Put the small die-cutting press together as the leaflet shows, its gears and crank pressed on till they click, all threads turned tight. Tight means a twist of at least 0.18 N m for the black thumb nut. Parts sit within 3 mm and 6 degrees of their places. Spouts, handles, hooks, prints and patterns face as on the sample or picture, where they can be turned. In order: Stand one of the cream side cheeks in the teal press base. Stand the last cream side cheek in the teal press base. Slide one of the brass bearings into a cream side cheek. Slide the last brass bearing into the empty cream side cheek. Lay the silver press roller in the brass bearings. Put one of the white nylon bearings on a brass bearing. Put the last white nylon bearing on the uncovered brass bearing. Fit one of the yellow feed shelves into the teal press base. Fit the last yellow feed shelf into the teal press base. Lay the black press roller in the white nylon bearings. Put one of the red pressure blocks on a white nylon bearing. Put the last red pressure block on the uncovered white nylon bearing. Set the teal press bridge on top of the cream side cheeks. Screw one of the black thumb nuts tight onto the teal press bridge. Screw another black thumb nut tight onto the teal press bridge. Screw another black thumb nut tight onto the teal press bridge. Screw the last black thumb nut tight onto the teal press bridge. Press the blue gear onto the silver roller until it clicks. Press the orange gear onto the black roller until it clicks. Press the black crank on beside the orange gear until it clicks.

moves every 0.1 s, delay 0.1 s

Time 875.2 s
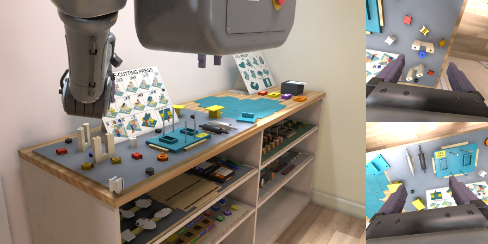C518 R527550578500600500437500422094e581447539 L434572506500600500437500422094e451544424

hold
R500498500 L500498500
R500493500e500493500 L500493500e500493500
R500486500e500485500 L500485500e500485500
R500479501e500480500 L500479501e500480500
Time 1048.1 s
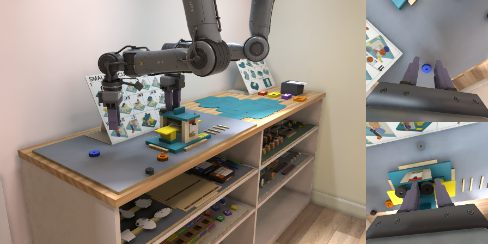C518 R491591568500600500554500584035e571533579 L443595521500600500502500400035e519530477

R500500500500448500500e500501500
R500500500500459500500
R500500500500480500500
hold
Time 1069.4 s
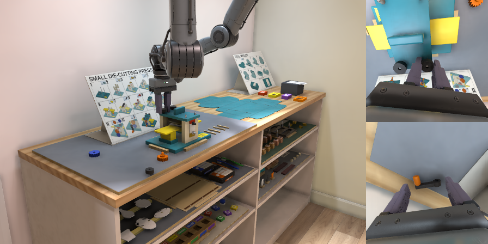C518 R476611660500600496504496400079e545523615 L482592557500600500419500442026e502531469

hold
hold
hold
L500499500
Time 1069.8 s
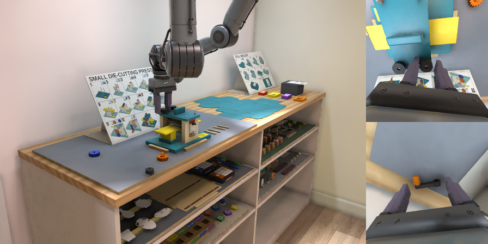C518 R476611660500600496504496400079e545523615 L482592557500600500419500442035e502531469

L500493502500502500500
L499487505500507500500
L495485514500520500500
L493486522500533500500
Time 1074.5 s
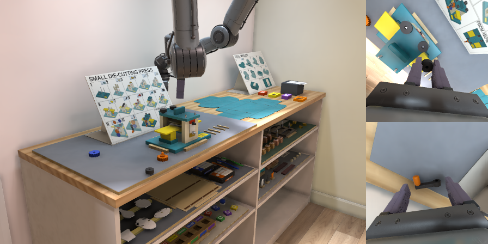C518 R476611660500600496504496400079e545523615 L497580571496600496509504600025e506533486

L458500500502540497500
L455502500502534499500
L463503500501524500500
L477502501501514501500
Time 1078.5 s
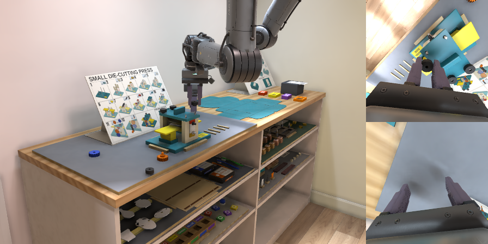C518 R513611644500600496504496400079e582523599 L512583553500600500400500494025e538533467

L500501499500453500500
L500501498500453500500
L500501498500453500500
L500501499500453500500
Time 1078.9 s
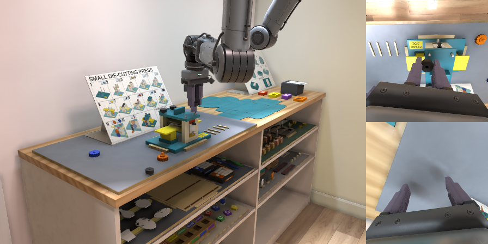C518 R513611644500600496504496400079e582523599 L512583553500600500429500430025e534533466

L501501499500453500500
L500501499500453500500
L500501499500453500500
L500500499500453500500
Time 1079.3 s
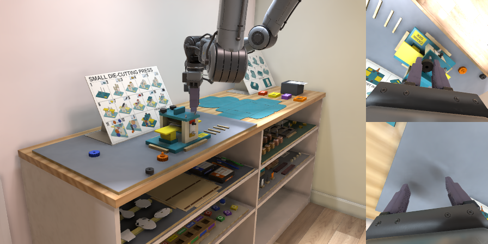C518 R513611644500600496504496400079e582523599 L512584552500600500493500400025e530533466

L500500499500453500500
L500501499500453500500
L501501499500453500500
L501502499500453500500
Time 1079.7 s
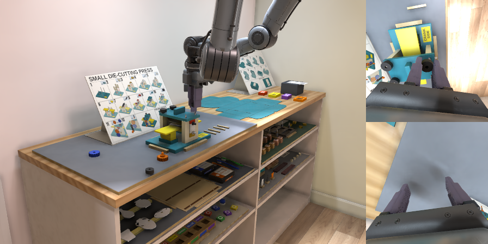C518 R513611644500600496504496400079e582523599 L512584552500600500561500421025e525533468

L500502499500453500500e487498508
L500501499500454500500
L500501499500453500500e493499504
L500502499500453500500e500501501
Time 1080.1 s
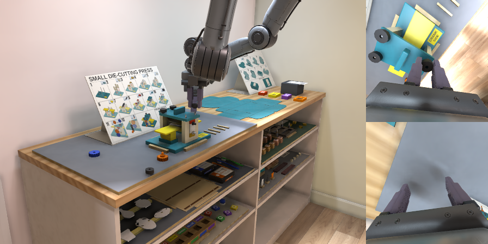C518 R513611645500600496504496400079e582523599 L512585551500600500598500480025e520532470

L501502499500453500500
L500502499500454500500e501500501
L500503499500459500500
L501504499500466500500e503501501
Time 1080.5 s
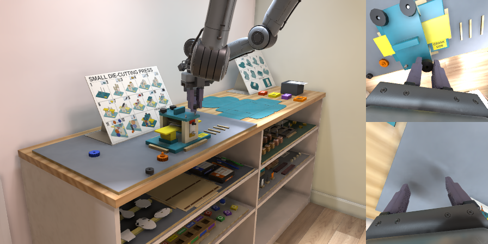C518 R513611645500600496504496400079e582523599 L512586551500600500591500541025e520532471

L500503500500480500500
hold
L500500500500499500500
hold
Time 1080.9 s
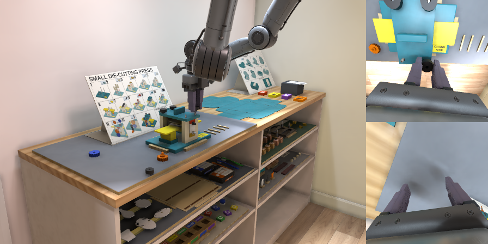C518 R513611644500600496504496400079e582523599 L513587551500600500573500568025e521532471

hold
L500503499
L500505498
L500506498
L500505500
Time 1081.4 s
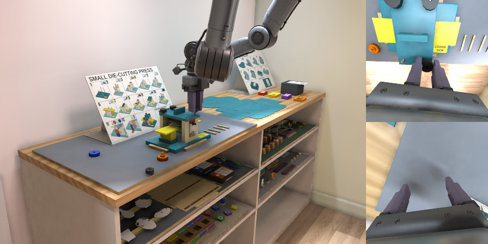C518 R513611644500600496504496400079e582523599 L513588550500600500573500568025e522532471

hold
hold
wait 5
L500501500
L500503500
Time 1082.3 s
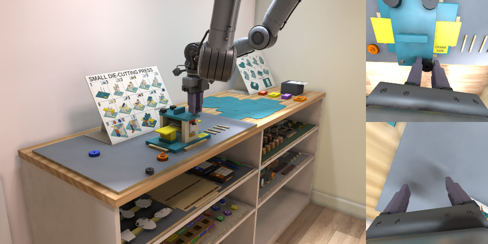C518 R513611644500600496504496400079e582523599 L513589550500600500573500568024e524533471

L500504500
L500503501500504500500
L500502501500523500500
L500502501500543500500
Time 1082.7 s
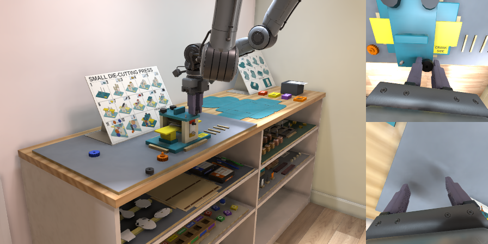C518 R513611644500600496504496400079e582523599 L513590550500600500575500567024e526533472

L500502500500552500500
L500502500500554500500
L500502501500554500500
L500502501500554500500
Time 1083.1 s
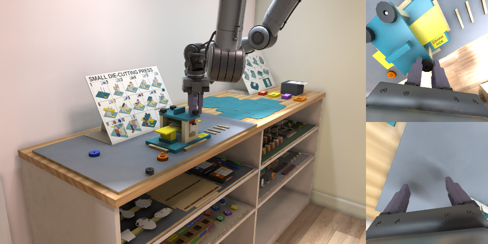C518 R513612644500600496504496400079e582523599 L513590550500600500600500502024e530533468

L500502501500555500500
L500502501500555500500
L500502501500554500500
L500502501500554500500
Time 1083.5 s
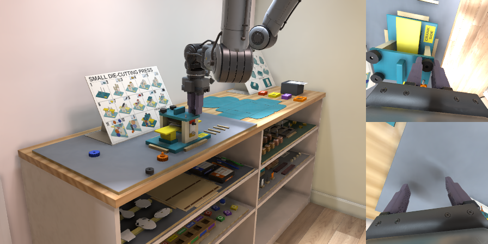C518 R513612644500600496504496400079e582523599 L513590550500600500570500428024e534533465

L500502501500555500500
L500502501500555500500
L500502501500554500500
L500502501500554500500
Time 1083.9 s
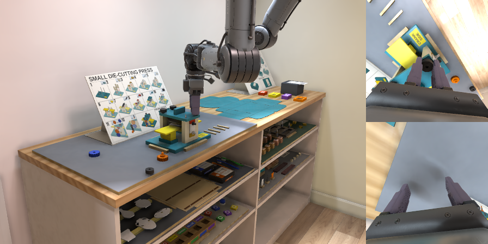C518 R513612644500600496504496400079e582523599 L513590550500600500496500400024e538533464

L500503501500555500500
L500503501500555500500
L500503501500554500500
L500503501500554500500
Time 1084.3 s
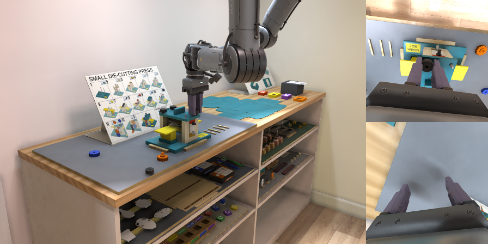C518 R513612644500600496504496400079e582523599 L513590550500600500425500434024e541533464

L500503501500554500500
L500503501500555500500
L500503501500555500500
L500503501500555500500
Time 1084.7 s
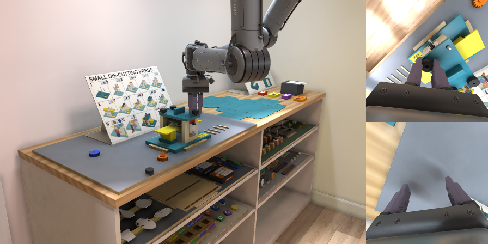C518 R513612644500600496504496400079e582523599 L513590550500600500400500509024e543533467

L500503501500554500500
L500503501500554500500
L500503501500555500500
L500503501500554500500
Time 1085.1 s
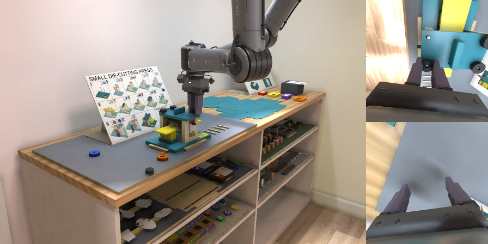C518 R513612644500600496504496400079e582523599 L513590550500600500431500572024e545533471

L500503501500554500500e501500516
L500503501500555500500
L500503501500555500500e498500506
L500503501500555500500e496501498
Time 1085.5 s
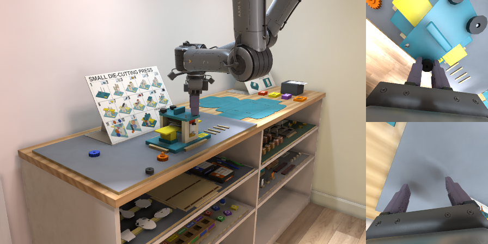C518 R513612644500600496504496400079e582523599 L513590550500600500505500600024e547533478

L500503500500554500500e496501497
L500503500500554500500e495500498
L500503500500555500500e495500498
L500503500500555500500e496501499
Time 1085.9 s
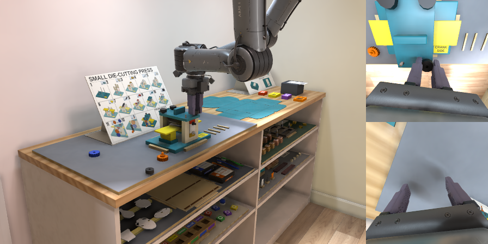C518 R513611644500600496504496400079e582523599 L513590550500600500576500565024e547533478

L500503500500554500500e497501501
L500503500500550500500e497500502
L500503500500532500500
L500503500500512500500
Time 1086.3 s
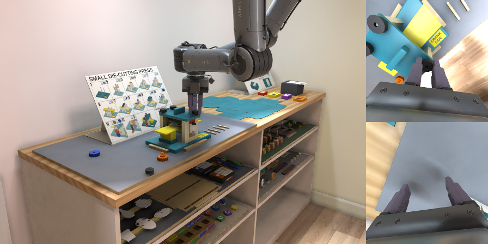C518 R513611644500600496504496400079e582523599 L513590550500600500598500481024e547533479

hold
hold
L500503500500500500511
hold
hold
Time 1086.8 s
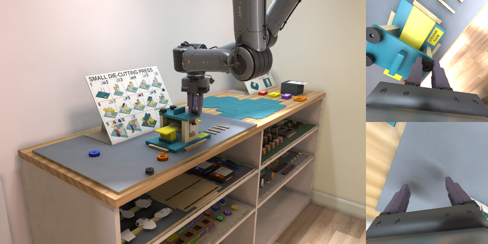C518 R513611644500600496504496400079e582523599 L513590550500600500596500472024e547533479

hold
hold
hold
L500500501500488500500
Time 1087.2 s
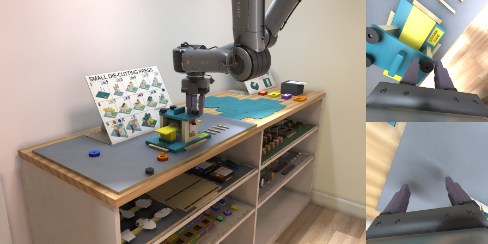C518 R513611645500600496504496400079e582523599 L513591550500600500596500471035e546533479

L500500500500466500500
L500500500500450500500
L500500500500445500500
L500500500501445500500
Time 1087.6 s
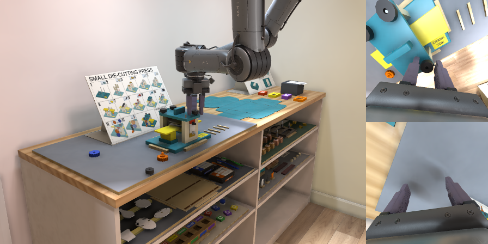C518 R513611644500600496504496400079e582523599 L513591550500600499597500526035e545533476

L501500500501446500500
L500500499500445500500
L500500500500445500500
L500500500500445500500
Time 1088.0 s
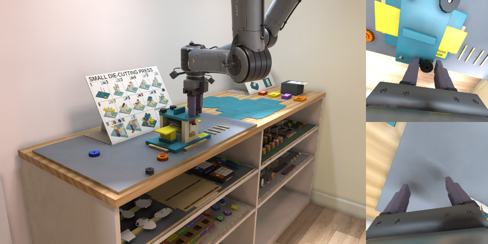C518 R513611644500600496504496400079e582523599 L513591550500600500545500589035e544533470

L500500500500446500500
L500500500500446500500
L500500500500445500500
L500500500500445500500
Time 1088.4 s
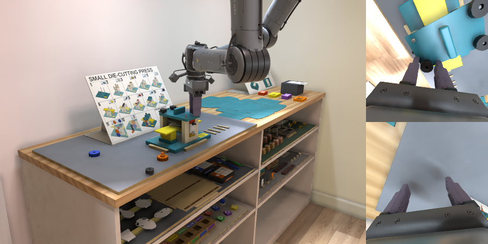C518 R513611644500600496504496400079e582523599 L513591550500600500464500593035e543533466

L500500500500445500500
L500500500500445500500
L500500500500445500500
L499500500500445500500
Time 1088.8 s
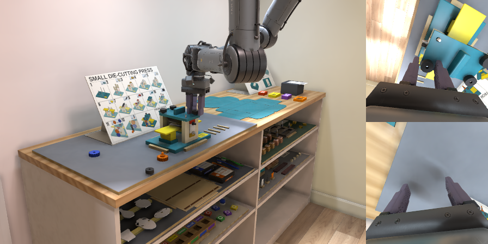C518 R513611644500600496504496400079e582523599 L513591550500600500407500536035e540533464

L499500501500446500500
L500500500500445500500
L501500500500445500500
L500500500500445499500e489501507
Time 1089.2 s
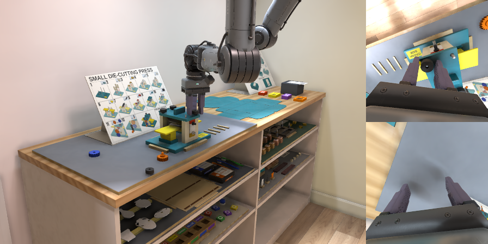C518 R513611645500600496504496400079e582523599 L513591550500600500407500464035e537533464

L499500500500446499500
L500500500499446500500
L500500500499445500500
L499500500500445500500
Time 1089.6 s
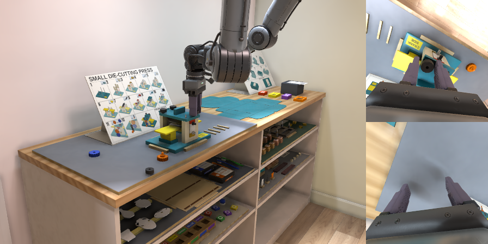C518 R513611644500600496504496400079e582523599 L513591550500600500474500403035e533533467

L500500500500445500500
L500500500500445500500
L500500500500445500500e493499507
L501500500500446500500e497499503
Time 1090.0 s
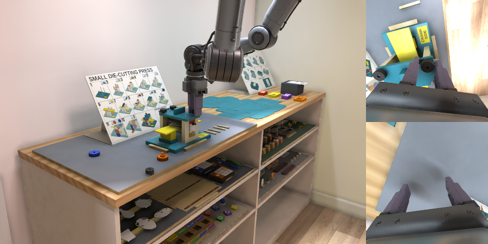C518 R513611644500600496504496400079e582523599 L513591550500600500555500416035e528533471

L500500500500445500500e499500501
L499500500500457500500e500500500
L500500500500480500500
L500500500500495500500
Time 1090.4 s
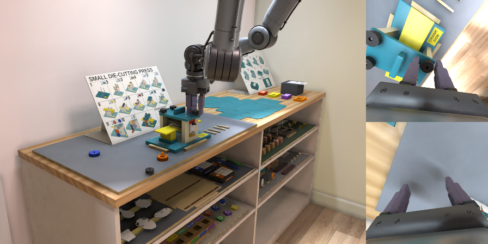C518 R513611644500600496504496400079e582523599 L513591550500600500595500470035e528533471

hold
L500500500
L500500500500501500465
hold
hold
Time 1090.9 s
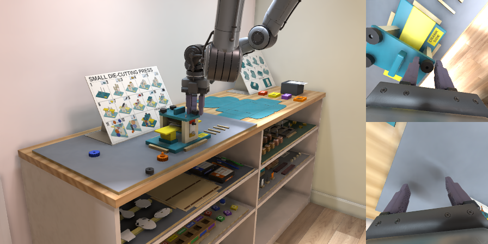C518 R513611644500600496504496400079e582523599 L513591550500600500596500471035e528533471

hold
hold
hold
hold
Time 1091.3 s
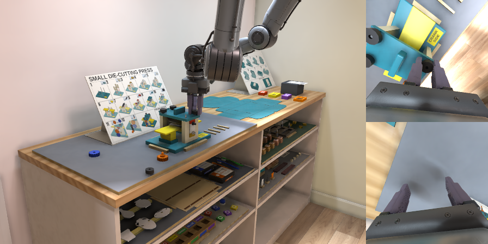C518 R513611644500600496504496400079e582523599 L513591550500600500596500471024e528533471

hold
L500500500500512500500
L500500500500534500500
L500500500500550500500
L500500500500555500500
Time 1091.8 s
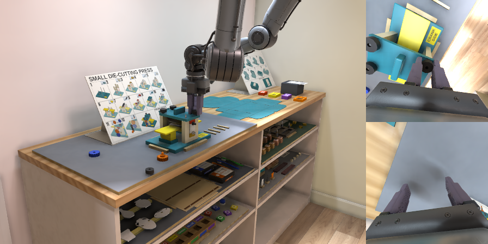C518 R513611644500600496504496400079e582523599 L513591550500600500586500449024e529533470

L499500500500555500500
L499500500500555500500
L499500500500555500500
L499500501500555500500
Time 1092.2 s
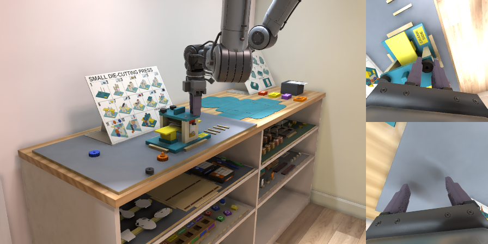C518 R513612644500600496504496400079e582523599 L513591550500600500520500402024e534533466

L499500501500555500500
L499501501500555500500
L499501501501555500500
L499501501501555500500
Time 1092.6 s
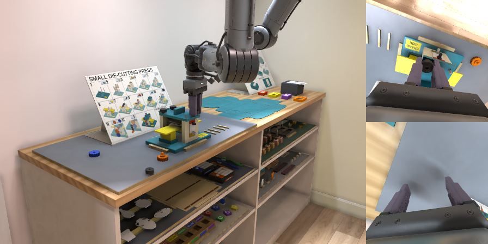C518 R513612644500600496504496400079e582523599 L513591550500600499441500420024e537533464

L499501501501555500500
L500501501501555500500
L500501501500555500500
L500501501500555500500
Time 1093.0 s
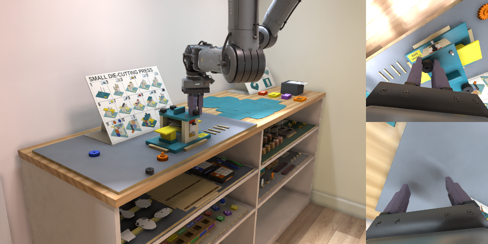C518 R513612644500600496504496400079e582523599 L513591550500600500400500491024e540533464

L500501501500555500500
L500501501500555500500
L500501501500555500500
L500501501500555500500
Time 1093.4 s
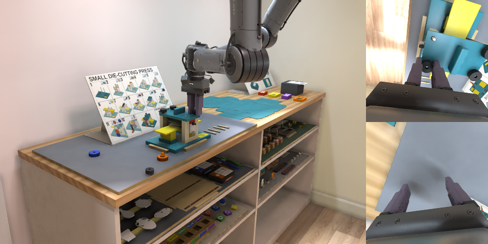C518 R513612644500600496504496400079e582523599 L513591550500600500426500568024e542533466

L500501501500555500500
L501501501500555500500
L501501501500555500500
L501501501500555500500
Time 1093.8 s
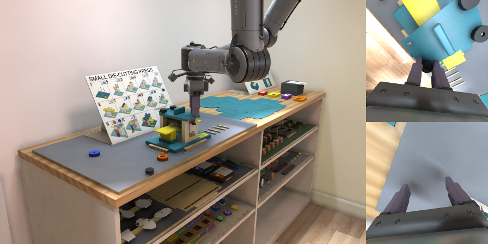C518 R513611644500600496504496400079e582523599 L513591550500600500501500600024e544533470

L501501500500555500500
L501501500500555500500
L500501500500555500500e502500511
L500501500500555500500e501500505
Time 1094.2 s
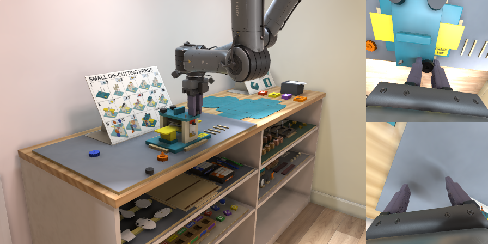C518 R513611645500600496504496400079e582523599 L513591550500600500575500566024e545533476

L500501500500555500500e500500503
L500501500500555500500e500500504
L500501500500542500500
L500501500500520500500
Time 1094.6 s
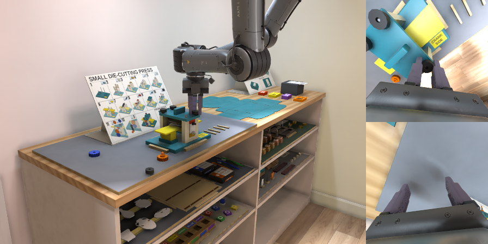C518 R513611645500600496504496400079e582523599 L513591550500600500599500489024e546533478

L500501500500505500500
hold
hold
L500501500500499500511
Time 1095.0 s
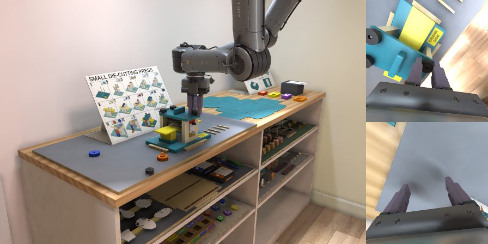C518 R513611644500600496504496400079e582523599 L513591550500600500595500470024e546533479

hold
hold
hold
hold
hold
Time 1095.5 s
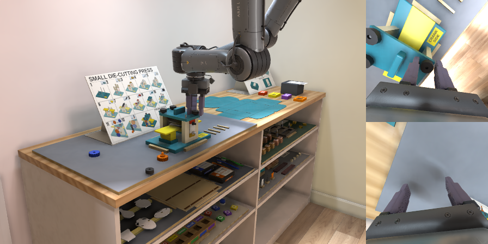C518 R513611644500600496504496400079e582523599 L513592550500600500596500471035e546533479

L500500500500488500500
L500500500500467500500
L500500499500452500500
L500500500500447500500
